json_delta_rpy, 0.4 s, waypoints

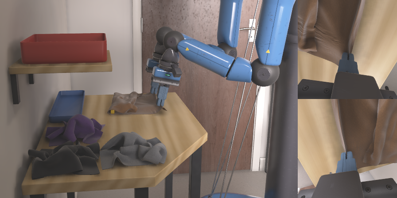R 423 -105 33, 20 0 -98, 98 0 20, 2. L 426 71 32, 21 0 -98, -98 1 -21, 2. Base. Camera 638 1354 402, -13 -96 -27, -99 13 0

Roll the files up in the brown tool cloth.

{"right": {"position": {"x": -18.8, "y": 6.9, "z": 18.9}, "rotation": {"roll": 0.1, "pitch": -11.9, "yaw": -0.1}, "grip": 0.03}, "left": {"position": {"x": -21.8, "y": 7.6, "z": 19.7}, "rotation": {"roll": 0.0, "pitch": -11.9, "yaw": 0.0}, "grip": 0.03}, "base": {"forward": 0.1, "left": 0.0, "turn_left": 0.0}}
